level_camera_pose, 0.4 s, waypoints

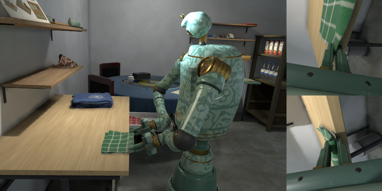R -38 582 1253, -92 39 -3, 39 92 0, 14. L -30 583 1047, -92 39 -3, 38 92 2, 7. Base. Camera 1397, 1 26 97, 100 -5 0
R490645563408539497539592500014 L492646512408539497538592502007 B500500500

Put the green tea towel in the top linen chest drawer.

R477610563423564497564577501007 L478610512423564498564577502008
